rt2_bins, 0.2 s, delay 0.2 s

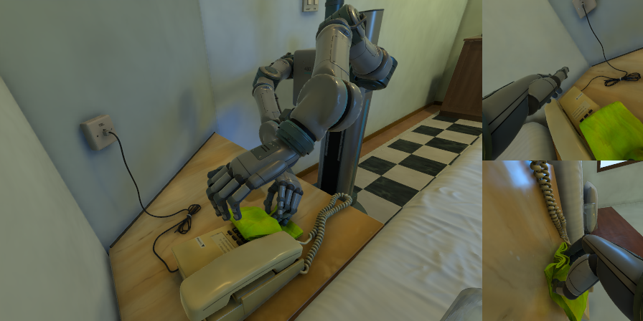R 622 323 18, 65 11 -75, -3 99 12, 33, tips 14 21 122, 21 74 123, 4 64 123, -12 65 119, -28 90 104. L 736 364 141, 23 -8 -97, -95 21 -24, 0, tips 65 -96 80, 23 -88 110, 5 -92 116, -14 -87 111, -33 -77 96. Camera 882 629 404, -44 -75 -49, -83 55 -9

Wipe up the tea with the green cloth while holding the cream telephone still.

0 128 128 128 128 128 128 208 129 131 129 128 125 127 128 126 128 128 126 128 128 128 128 128 128 128 128 128 128 255 128 128 128 128 128 128 128 128 128 128 128 128 128 128 128
